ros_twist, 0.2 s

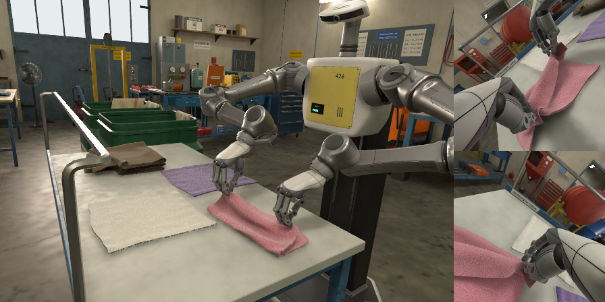R 594 43 883, 0 0 -100, 100 -2 0, 0, tips 18 49 132, 27 63 136, 7 63 135, -11 57 131. L 520 224 849, 8 -2 -100, -96 27 -8, 0, tips 18 -46 132, 18 -62 135, 6 -61 134, -11 -57 131. Base. Camera 1075 747 1236, -53 -80 -26, -84 54 4

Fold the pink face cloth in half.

right_twist: {linear: {x: -0.007, y: 0.001, z: -0.002}, angular: {x: 0.00, y: 0.00, z: 0.00}}
right_gripper: {position: 0.000}
right_thumb: {thumb_x: 0.000, thumb_y: 0.000, thumb_z: 0.000}
right_index: {index_x: 0.000, index_y: 0.000, index_z: 0.000}
right_middle: {middle_x: 0.000, middle_y: 0.000, middle_z: 0.000}
right_ring: {ring_x: 0.000, ring_y: 0.000, ring_z: 0.000}
left_twist: {linear: {x: -0.010, y: 0.001, z: -0.002}, angular: {x: 0.00, y: 0.00, z: 0.00}}
left_gripper: {position: 0.000}
left_thumb: {thumb_x: 0.000, thumb_y: 0.000, thumb_z: 0.000}
left_index: {index_x: 0.000, index_y: 0.000, index_z: 0.000}
left_middle: {middle_x: 0.000, middle_y: 0.000, middle_z: 0.000}
left_ring: {ring_x: 0.000, ring_y: 0.000, ring_z: 0.000}
cmd_vel: {linear: {x: 0.000, y: 0.000}, angular: {z: 0.00}}
